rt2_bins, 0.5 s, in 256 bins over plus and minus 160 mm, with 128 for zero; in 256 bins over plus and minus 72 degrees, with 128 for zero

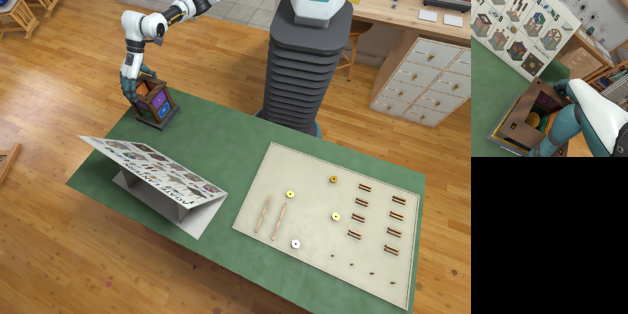R 493 -560 162, 1 4 -100, 99 -15 0, 96, tips 16 -23 117, 21 112 120, 4 112 123, -13 111 119, -28 103 103. Base. Camera 1008 8 823, -44 -18 -88, -31 95 -4

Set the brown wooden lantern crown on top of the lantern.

0 128 128 122 126 128 128 0 127 128 128 128 128 128 128 128 128 129 127 128 128 128 128 128 128 128
